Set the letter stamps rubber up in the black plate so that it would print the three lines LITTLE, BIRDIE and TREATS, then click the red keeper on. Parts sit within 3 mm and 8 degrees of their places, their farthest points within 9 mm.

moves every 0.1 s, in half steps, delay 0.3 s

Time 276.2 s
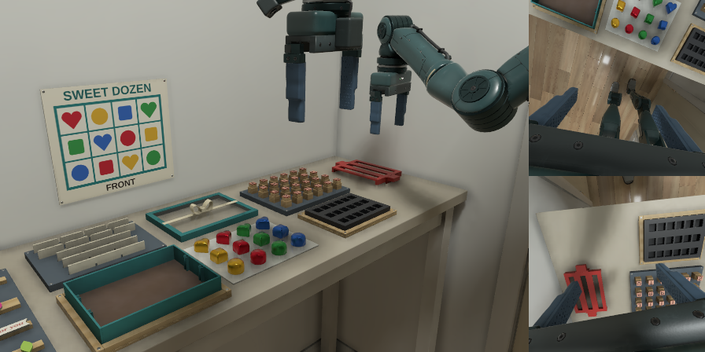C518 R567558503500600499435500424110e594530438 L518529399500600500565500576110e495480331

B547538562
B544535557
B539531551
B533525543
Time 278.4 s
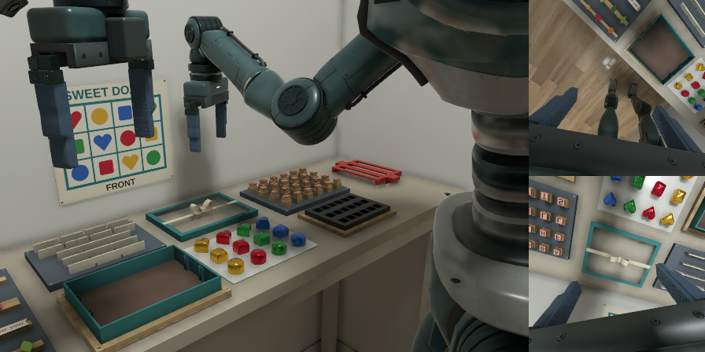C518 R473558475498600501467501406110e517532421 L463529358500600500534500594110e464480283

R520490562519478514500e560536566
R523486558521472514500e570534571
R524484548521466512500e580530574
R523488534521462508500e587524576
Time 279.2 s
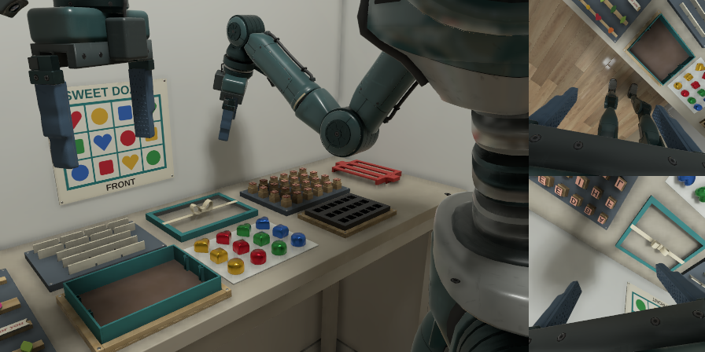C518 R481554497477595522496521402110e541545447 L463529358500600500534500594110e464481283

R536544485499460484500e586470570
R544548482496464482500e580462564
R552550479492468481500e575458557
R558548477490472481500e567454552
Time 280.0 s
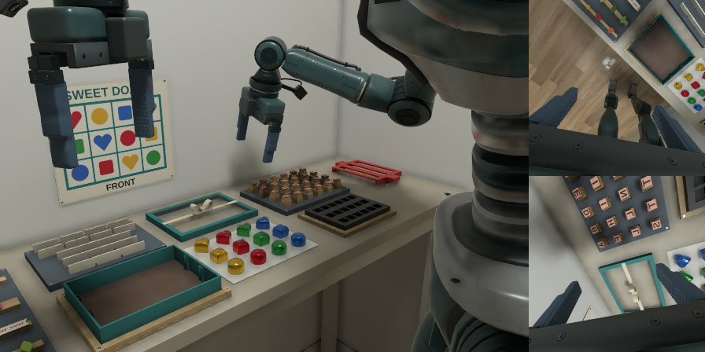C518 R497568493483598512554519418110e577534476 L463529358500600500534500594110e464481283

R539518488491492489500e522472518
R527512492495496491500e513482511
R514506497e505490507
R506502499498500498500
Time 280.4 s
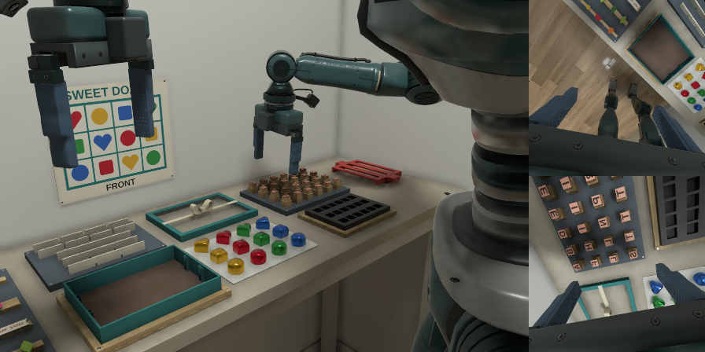C518 R508574489495600504563506423110e585526483 L463529358500600500534500594110e464480283

R500500500
hold
hold
R500502500500500500460
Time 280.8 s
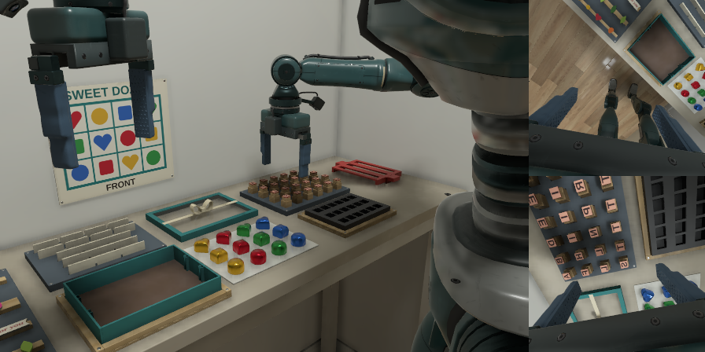C518 R513577488500600500565500424110e587523484 L463529358500600500534500594110e464481283

R500506498500500500460
R500514496500500500460
R503520494500500500460
R503526494500500500460
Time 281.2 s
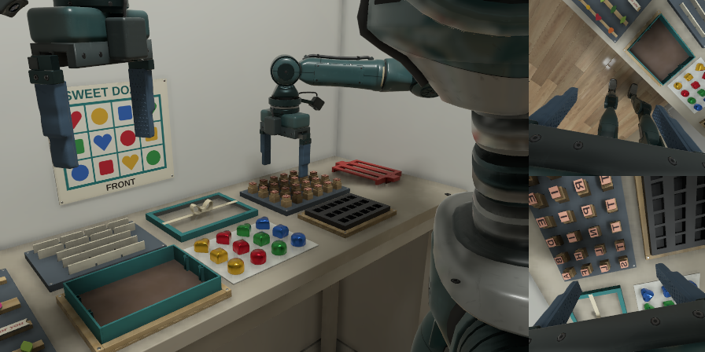C518 R513577488500600500565500424109e587523484 L463529358500600500534500594110e464481283

R501528494500500500460
R501528492500500500460
R501528492500500500462
R503528492
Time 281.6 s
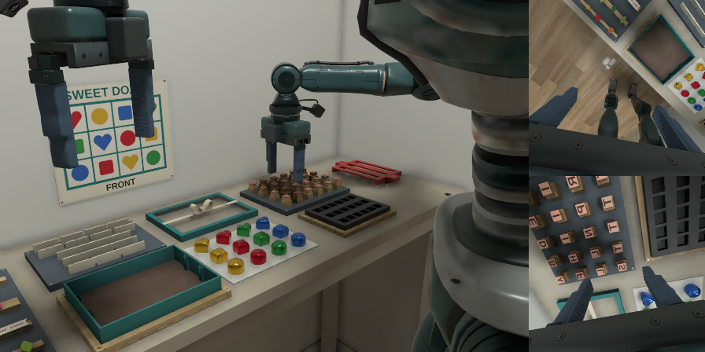C518 R513581487500600500565500424069e588524483 L463529358500600500534500594110e464481283

R503524494
R500516496
R498508498
R500504500
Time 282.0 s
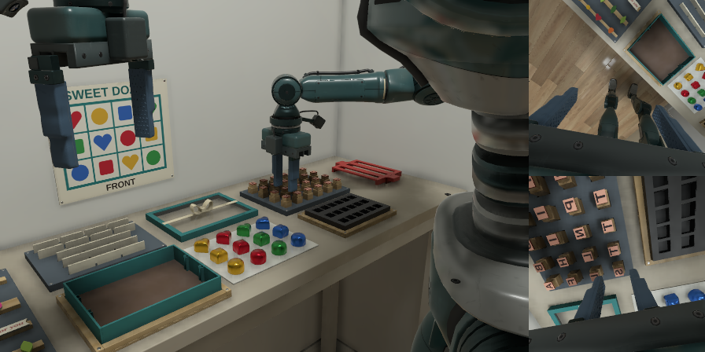C518 R513587485500600500565499424033e588527482 L463529358500600500534500594110e464481283

R500502500
hold
hold
R502510498
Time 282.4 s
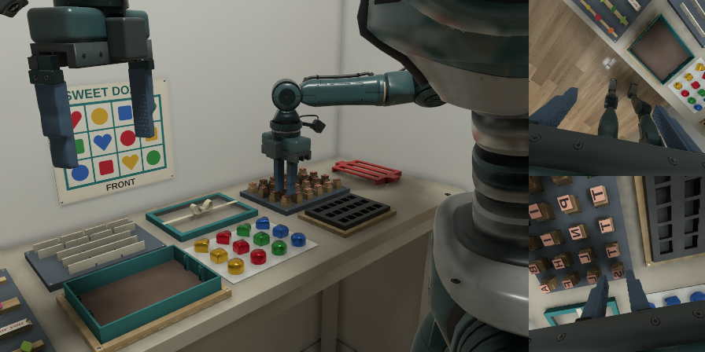C518 R513589485500600500565500424026e588527481 L463529358500600500534500594110e464481283

R502520498
R502528498
R502528500
R502522500
R500512500
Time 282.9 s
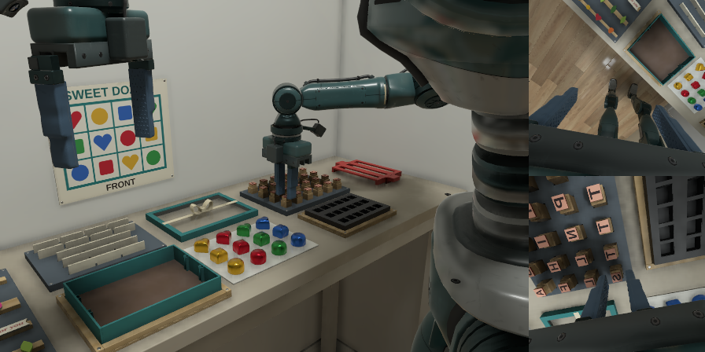C518 R514592485500600500565500424026e588528480 L463529358500600500534500594110e464481283

hold
hold
R500500500498500498474
hold
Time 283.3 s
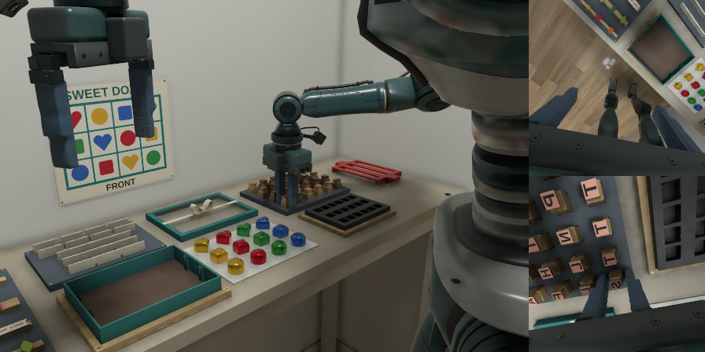C518 R514596485500600500565500424026e587529479 L463529358500600500534500594110e464481283

R500500500500500500500
hold
R500498500
R500490500
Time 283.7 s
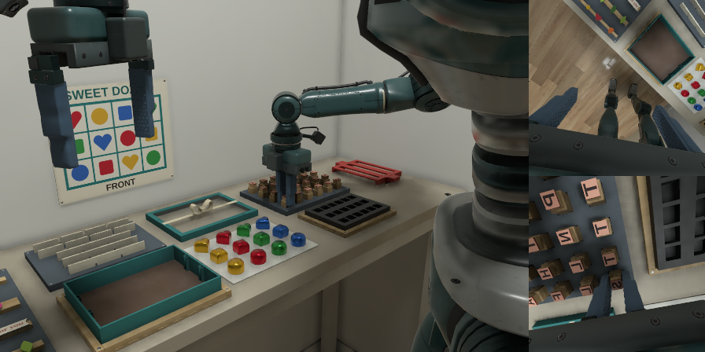C518 R514596485501600499565498424017e587530479 L463529358500600500534500594110e464481283

R500476500
R502456498
R507442495
R524454480
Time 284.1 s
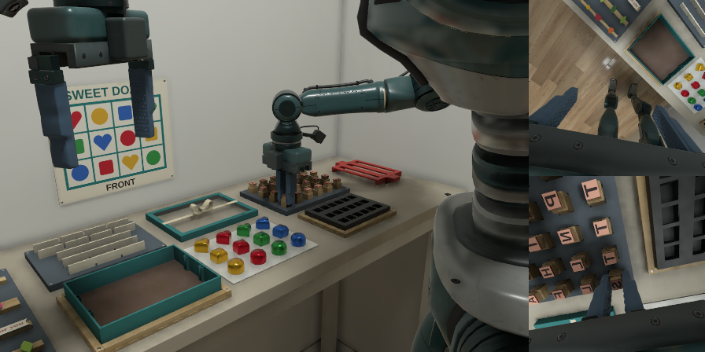C518 R514594485501600499565499424017e587529479 L463529358500600500534500594110e464481283

R544476460
R564492442e559482493
R575498433
R579500427
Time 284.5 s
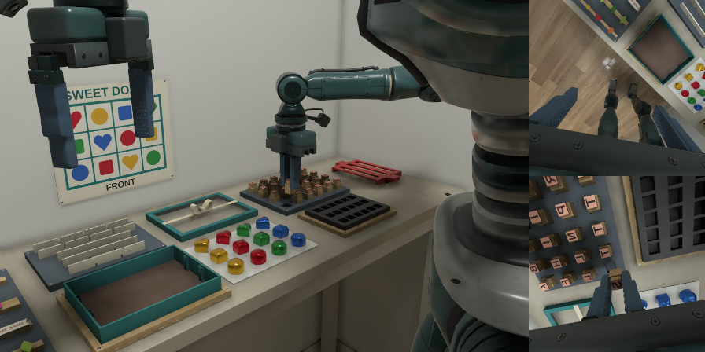C518 R517585482501600500565499424017e590525482 L463529358500600500534500594110e464481283

R577500429
R566502440
R550506454
R528518475
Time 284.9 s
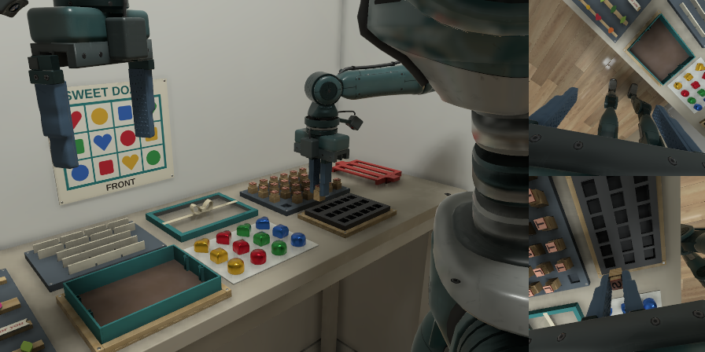C518 R533584467500600500565499424017e604520481 L463529358500600500534500594110e464481283

R511528491
R502528498
R500520500
R500510500
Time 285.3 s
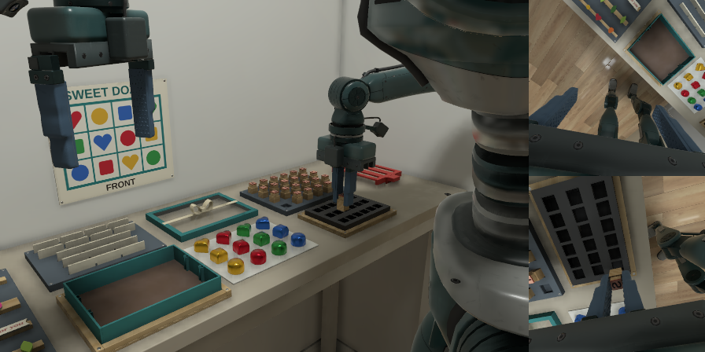C518 R542586459501600499565499424016e612516479 L463529358500600500534500594110e464481283

hold
hold
hold
R502504500
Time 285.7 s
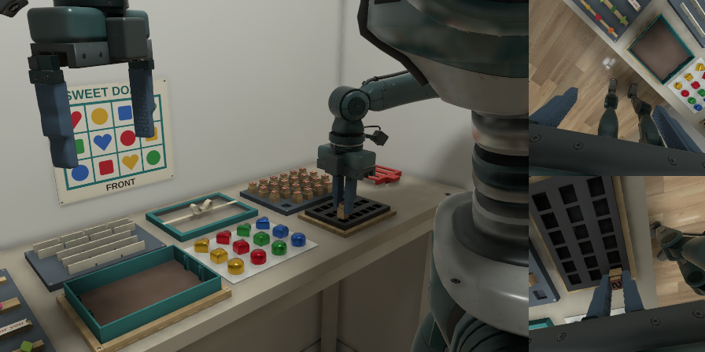C518 R542590459501600499565499424016e612518477 L463529358500600500534500594110e464481283

R504508500
R504514500
R500516500
R498516500
R500514502
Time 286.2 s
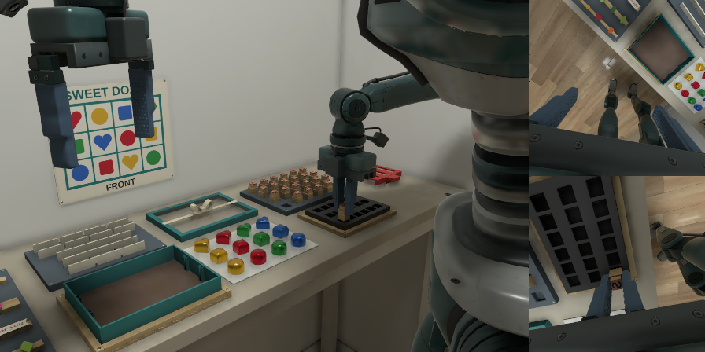C518 R542591459501600499565499424016e612518477 L463529358500600500534500594110e464481283

hold
R500504500500500502510
hold
hold
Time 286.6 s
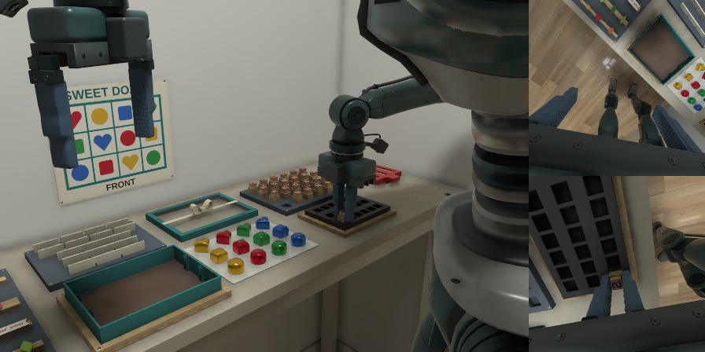C518 R542594459501600499565499424016e612519476 L463529358500600500534500594110e464481283

hold
R500498500
R500488500e502500498
R500476500
R498466504
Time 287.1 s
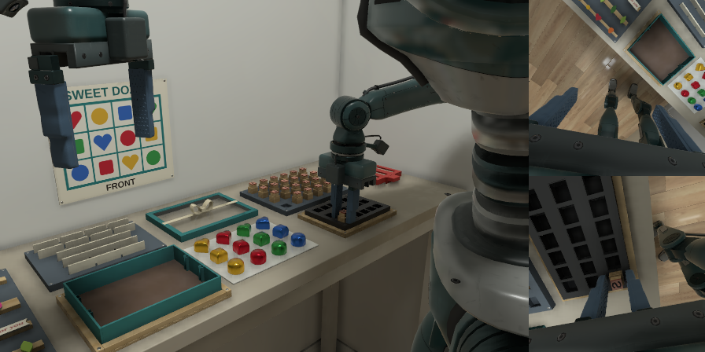C518 R542594459500600499565499424026e612519476 L463529358500600500534500594110e464481283

R491466515
R472478540
R454492566
R440500585
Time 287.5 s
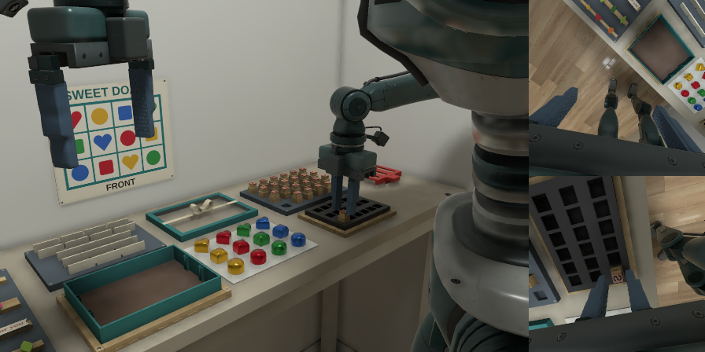C518 R542589460500600499565499424026e613518477 L463529358500600500534500594110e464481283

R435502590500500498500
R435504590
R440506585
R458508560
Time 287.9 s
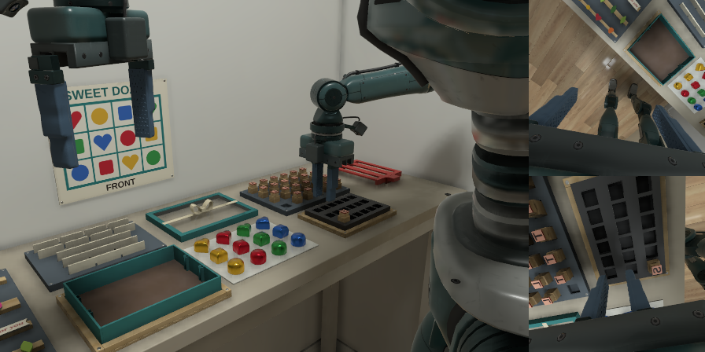C518 R532587474500600499565499424026e606518481 L463529358500600500534500594110e464481283

R475506534
R491504513
R497502506
hold
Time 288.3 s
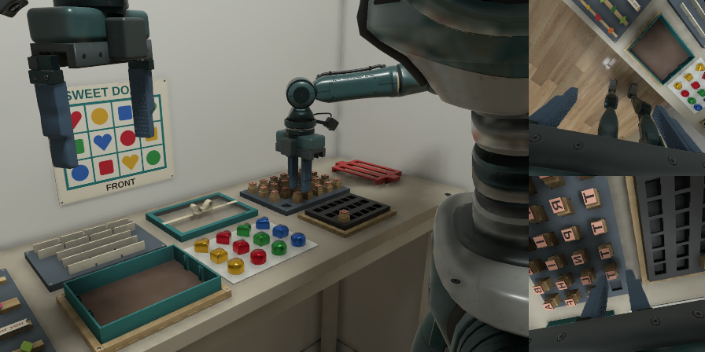C518 R521589489501600499565498424026e595522483 L463529358500600500534500594110e464481283

hold
R500510500
R500520500
R500528500
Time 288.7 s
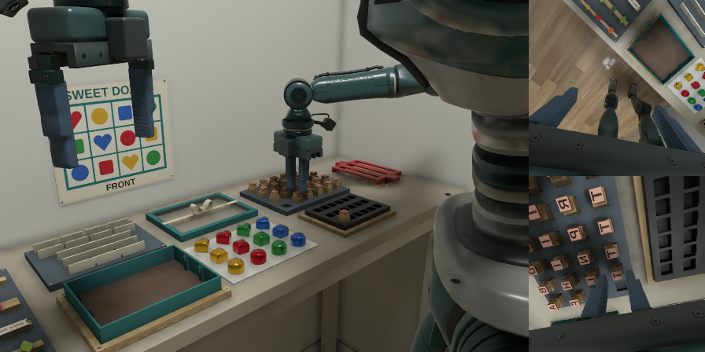C518 R520589491501600499565499424026e593522483 L463529358500600500534500594110e464481283

R500528500
R500520500
R500510500
hold
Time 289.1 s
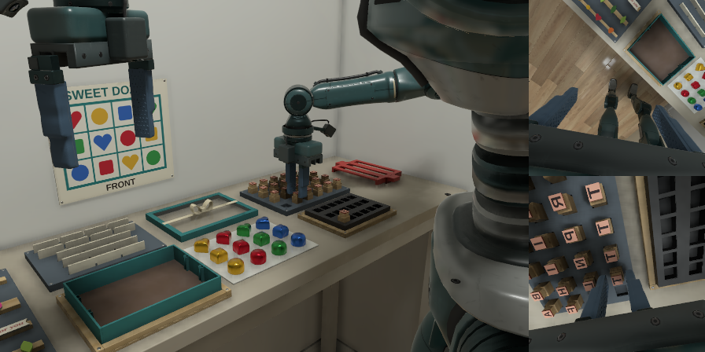C518 R520594491501600499565499424026e593524482 L463529358500600500534500594110e464481283

hold
R500500500500500500473
hold
hold
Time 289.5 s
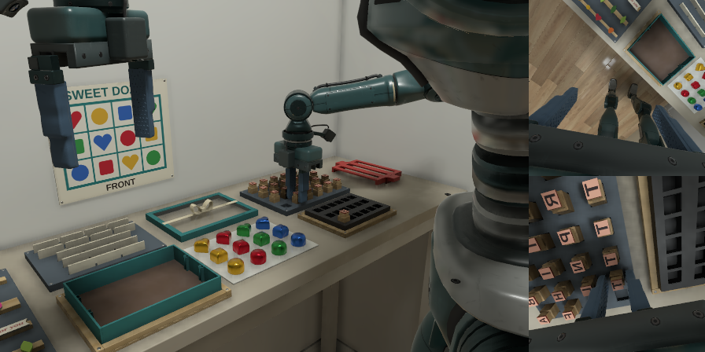C518 R520596491501600499565499424026e592525482 L463529358500600500534500594110e464481283

hold
R500498500
R500490500
R500476500
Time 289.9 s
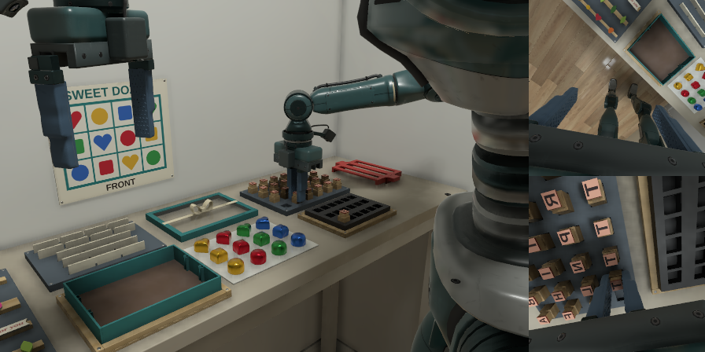C518 R520596491501600499565499424017e592525482 L463529358500600500534500594110e464481283

R502454498e507486507
R507440493
R522454476
R540476458
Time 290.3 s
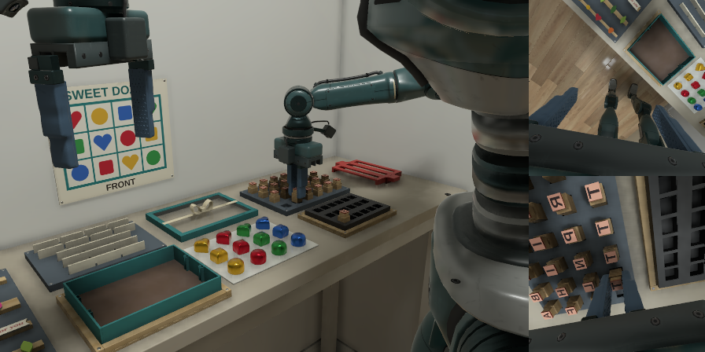C518 R520592491501600499565499424016e593524482 L463529358500600500534500594110e464481283

R558492439
R569498426
R576500421e566470484
R573500422
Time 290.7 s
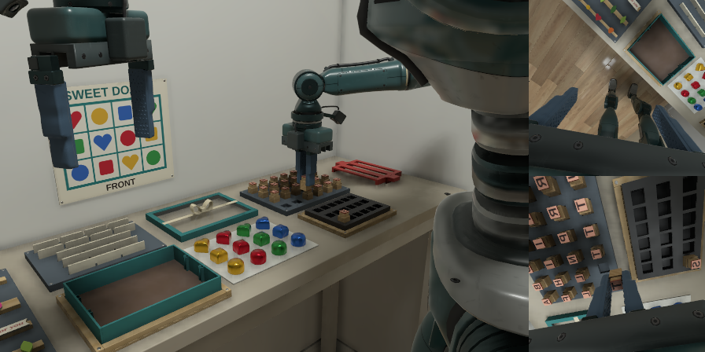C518 R525584486501600500565499424016e599519484 L463529358500600500534500594110e464480283

R562502435
R549506450
R527518470
R511528489
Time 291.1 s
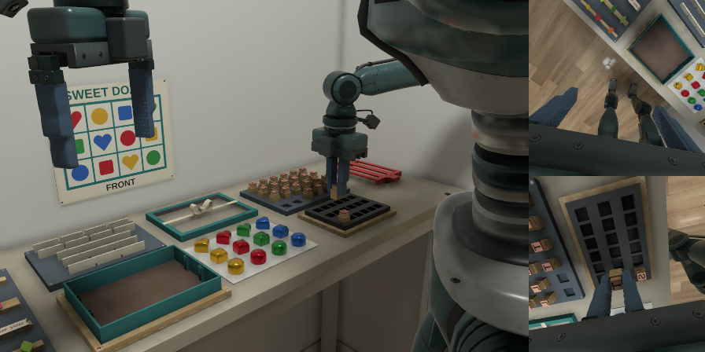C518 R541584468501600500565499424016e612512481 L463529358500600500534500594110e464480283

R500528500
R500520502
R500510500
hold
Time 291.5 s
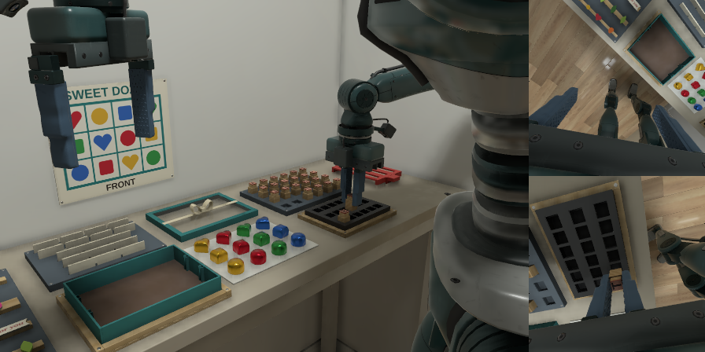C518 R546588463501600499565499424016e617512478 L463529358500600500534500594110e464480283

hold
hold
R502504500
R502508500
R502514500500500502500
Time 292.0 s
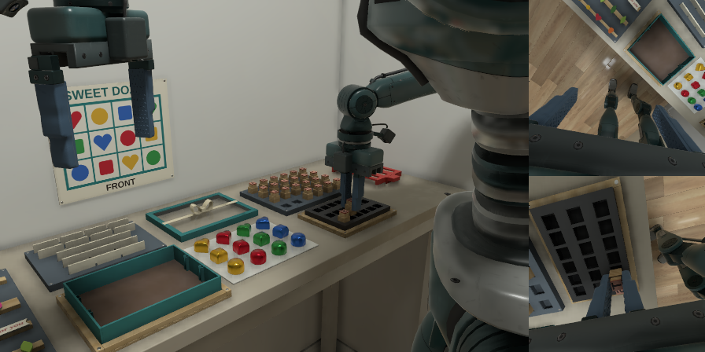C518 R546589463501600499565499424016e616513477 L463529358500600500534500594110e464480283

R500518500
R500518500
R500514500
R500510500
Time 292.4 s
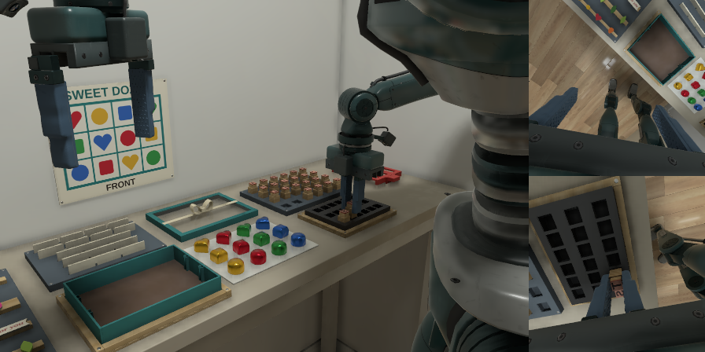C518 R547592463500600499565499424016e617513477 L463529358500600500534500594110e464480283

R500506500500500500510
hold
hold
hold
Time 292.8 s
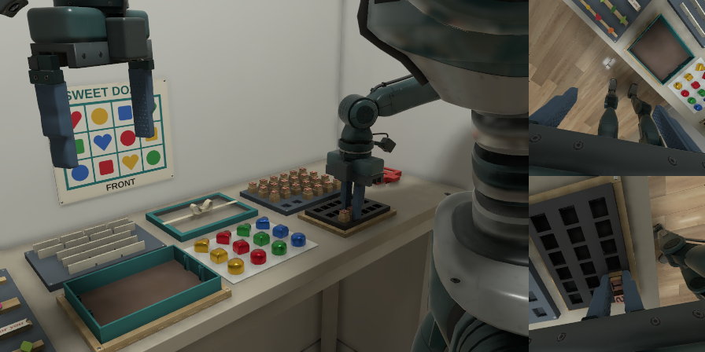C518 R547594463500600499565500424018e617515476 L463529358500600500534500594110e464480283

R500498500
R500490500
R500478500
R498468502
R491464507
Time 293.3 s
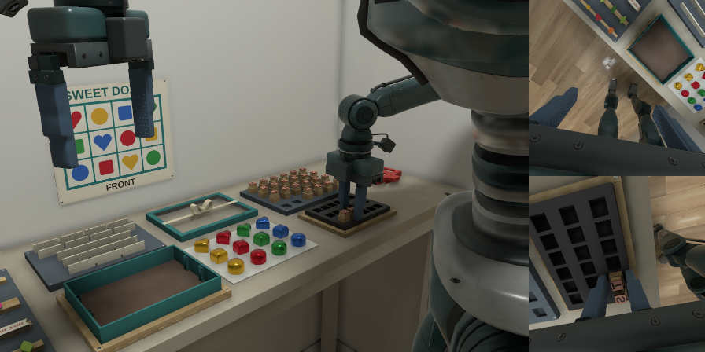C518 R547594463500600499565500424026e616515476 L463529358500600500534500594110e464480283

R470474525
R448490545
R430500562e442532517
R420500567e433542512
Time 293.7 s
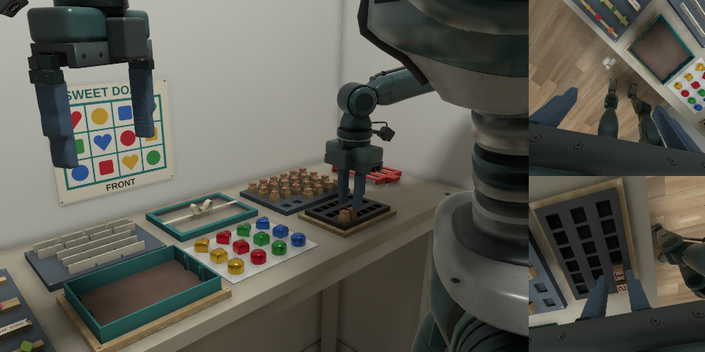C518 R545588464500600499565500424026e616512478 L463529358500600500534500594110e464480283

R415500570e427542509
R415500570e423538509
R415500570500500500500e419536505
R415498570
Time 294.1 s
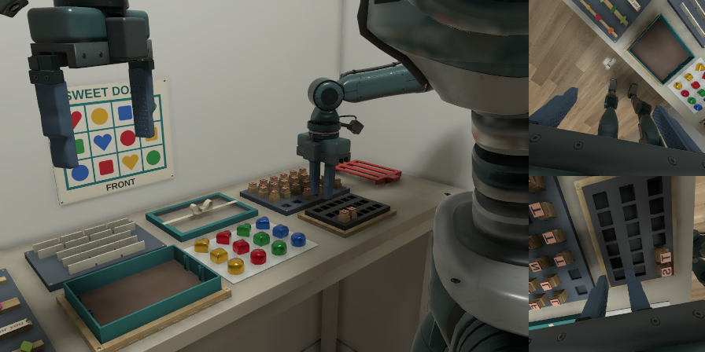C518 R530587477500600499565499424026e605517481 L463529358500600500534500594110e464480283

R415498572
R417500573
R419502569502500500500
R426504561
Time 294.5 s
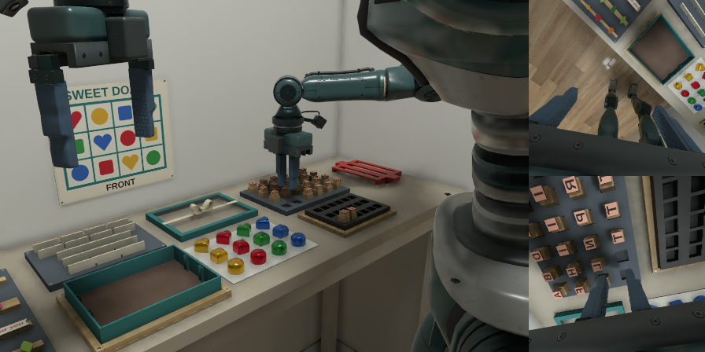C518 R512588492501600499565498424026e588525483 L463529358500600500534500594110e464480283

R448506543
R470506525
R489504511
hold
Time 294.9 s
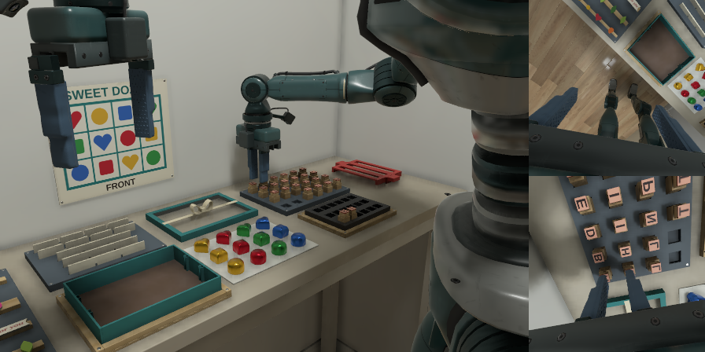C518 R498588504501600499565498424026e568527482 L463529358500600500534500594110e464480283

hold
R500500502
hold
hold
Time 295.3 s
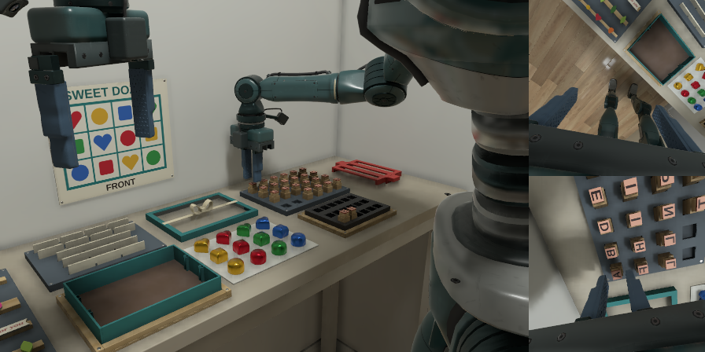C518 R494589507501600499565499424026e563527482 L463529358500600500534500594110e464480283

R500510498
R500522498
R500530500
R500530502
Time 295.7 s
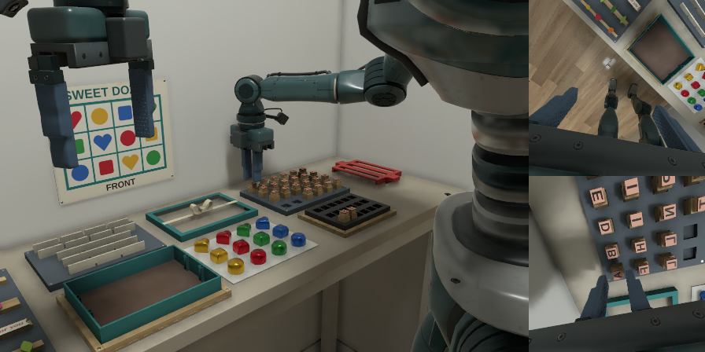C518 R494589508500600499565499424026e563527482 L463529358500600500534500594110e464480283

R500520500
R500512500
R500504500
hold
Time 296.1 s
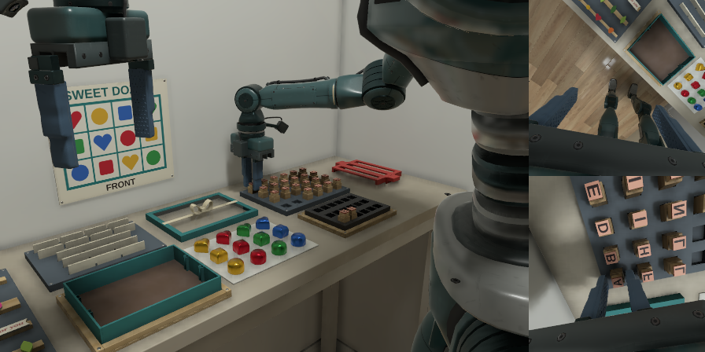C518 R494595508501600499565499424026e562528481 L463529358500600500534500594110e464480283

R500500500500500500473
hold
hold
hold
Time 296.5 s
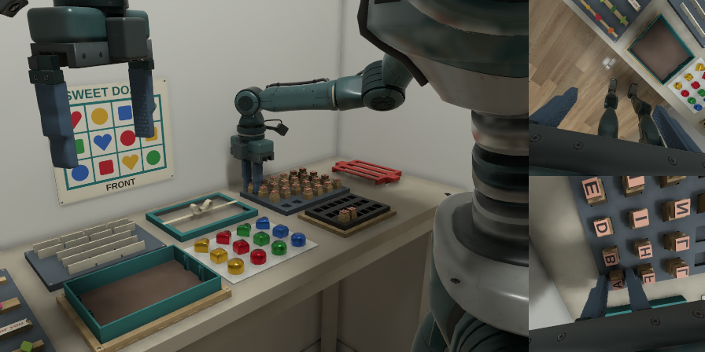C518 R494596508501600499565499424026e562529480 L463529358500600500534500594110e464480283

R500498500
R500488500
R500476500
R502456500
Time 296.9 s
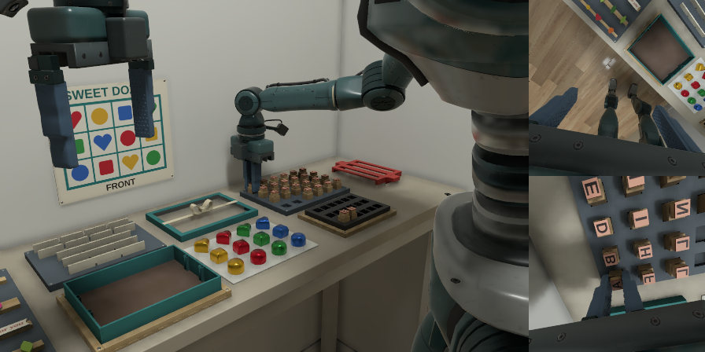C518 R494596508501600499565499424017e562529480 L463529358500600500534500594110e464480283

R507442495
R524450482
R545472468
R567490454
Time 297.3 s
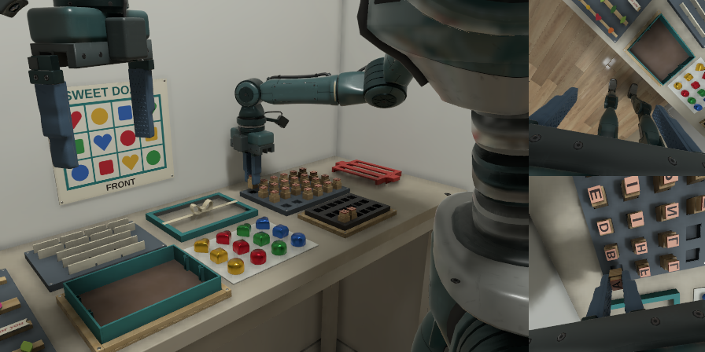C518 R494589508500600500565499424016e563527481 L463529358500600500534500594110e464480283

R580498443
R586502438
R586502436
R586502436e589470496
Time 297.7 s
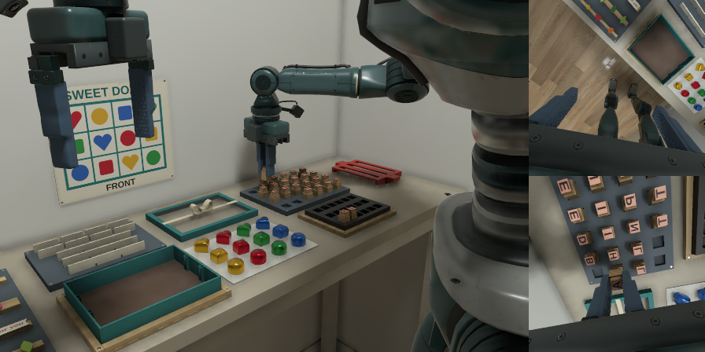C518 R505584500500600500565500424016e575525484 L463529358500600500534500594110e464480283

R588502438e585464494
R588502438e581458493
R588502436e575454491
R588502436e574458483
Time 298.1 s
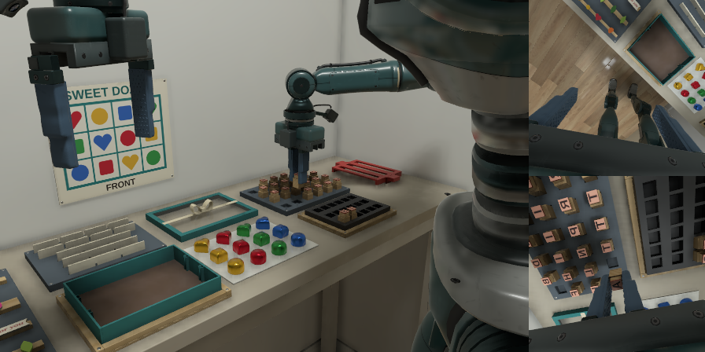C518 R523584487500600500565500424016e595520484 L463529358500600500534500594110e464480283

R586502440e571466472
R571504450
R554506463
R530518479
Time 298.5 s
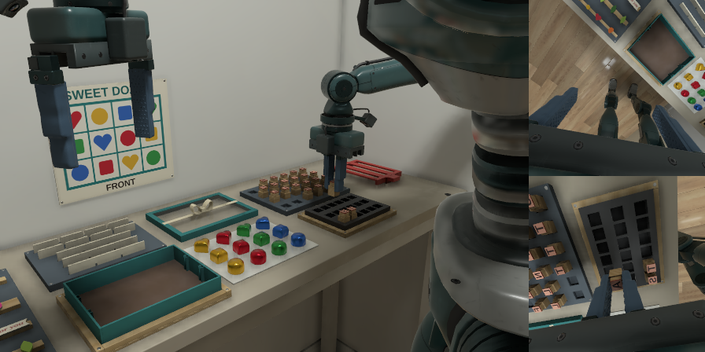C518 R541584473500600500565500424016e611511482 L463529358500600500534500594110e464481283

R511530491
R502528500
R500520502
R500510500
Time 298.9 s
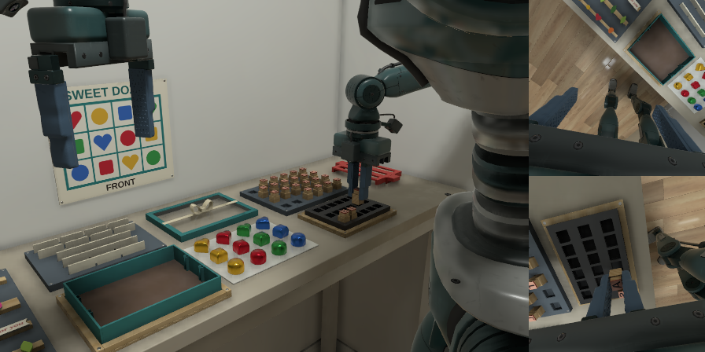C518 R551586467500600500565499424016e621508476 L463529358500600500534500594110e464481283

hold
hold
hold
R502504500
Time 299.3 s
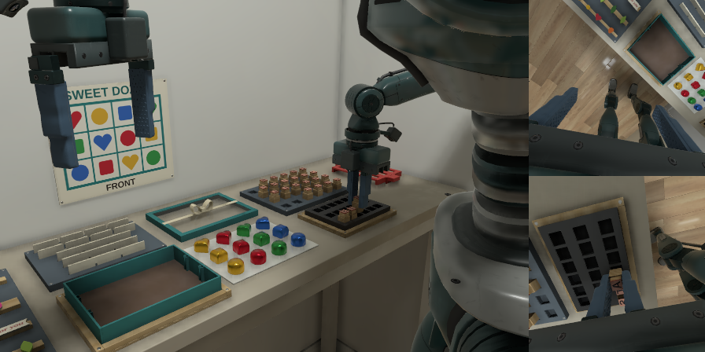C518 R551590467501600499565499424016e620510476 L463529358500600500534500594110e464481283

R502508500
R500514500
R500516500
R500516502
R500514500
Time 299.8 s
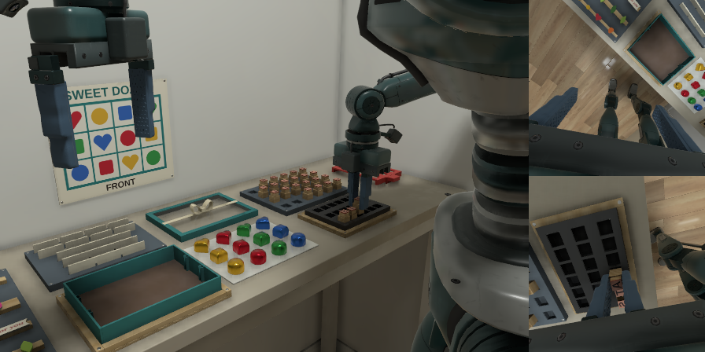C518 R551590467501600499565499424016e621510476 L463529358500600500534500594110e464481283

R500510500
R500506500500500500510
hold
hold
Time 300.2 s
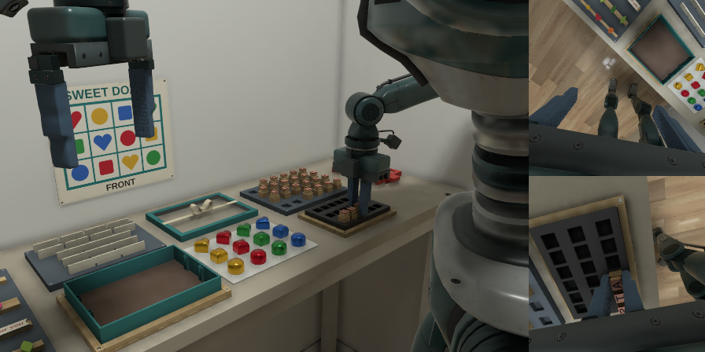C518 R551594467501600499565499424016e620512475 L463529358500600500534500594110e464481283

hold
R500498500
R500488500
R500476500
R497468506
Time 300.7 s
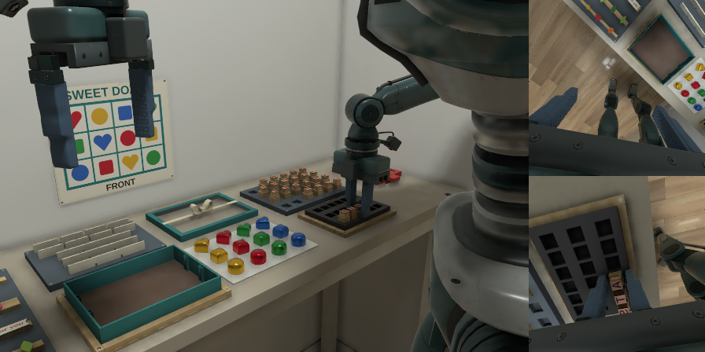C518 R551594467501600499565499424026e620512475 L463529358500600500534500594110e464481283

R495466516
R486476545
R475492572
R467500595
